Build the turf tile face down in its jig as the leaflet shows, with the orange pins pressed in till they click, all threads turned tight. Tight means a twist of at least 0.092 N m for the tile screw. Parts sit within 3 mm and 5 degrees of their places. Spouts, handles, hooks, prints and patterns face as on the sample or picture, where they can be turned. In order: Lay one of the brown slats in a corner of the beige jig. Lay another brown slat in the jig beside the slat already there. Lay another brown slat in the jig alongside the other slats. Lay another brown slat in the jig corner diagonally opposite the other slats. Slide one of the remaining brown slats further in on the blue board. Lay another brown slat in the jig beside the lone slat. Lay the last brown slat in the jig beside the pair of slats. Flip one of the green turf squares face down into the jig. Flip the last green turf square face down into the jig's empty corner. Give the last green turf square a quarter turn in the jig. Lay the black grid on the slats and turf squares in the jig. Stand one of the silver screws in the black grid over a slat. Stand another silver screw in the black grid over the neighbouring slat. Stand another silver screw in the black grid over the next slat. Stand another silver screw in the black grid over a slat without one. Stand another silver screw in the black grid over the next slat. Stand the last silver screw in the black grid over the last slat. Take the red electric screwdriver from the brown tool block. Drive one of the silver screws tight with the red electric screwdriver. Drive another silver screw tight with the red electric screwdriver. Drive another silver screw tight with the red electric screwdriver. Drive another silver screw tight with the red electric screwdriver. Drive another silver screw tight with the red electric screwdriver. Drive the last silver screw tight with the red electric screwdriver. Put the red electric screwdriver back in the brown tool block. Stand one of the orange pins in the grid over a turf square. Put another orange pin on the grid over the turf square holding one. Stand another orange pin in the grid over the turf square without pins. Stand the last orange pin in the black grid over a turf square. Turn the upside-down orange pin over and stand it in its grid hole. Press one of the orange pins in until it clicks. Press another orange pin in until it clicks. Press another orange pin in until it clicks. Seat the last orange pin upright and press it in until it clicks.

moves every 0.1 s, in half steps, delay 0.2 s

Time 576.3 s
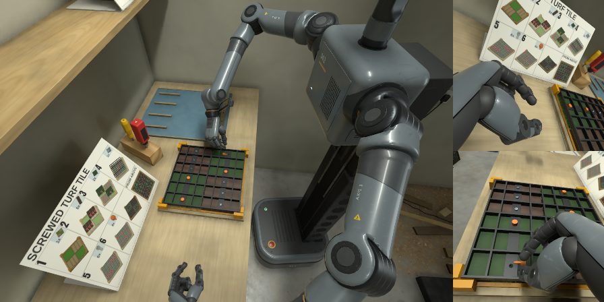C551 R499697418545589490458512410000t517535622i524556623m506544575r487540566e528594499 L476680288512540591598482495011t517473623i525435625m506456575r487460567e562612276

hold
R498506496496498500500t501501500i500499500
R496512491492496502500
R495516488489494503500t500501500
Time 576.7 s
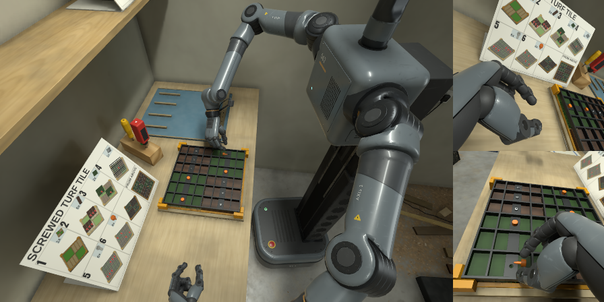C551 R499697418545589490458511410006t516531624i525562625m506544575r487540567e528594499 L476680288512540591598482495011t517473623i525435625m506456575r487460567e562612276

R494514487489494503500i500499500
R496514491
R498512496
R500512500
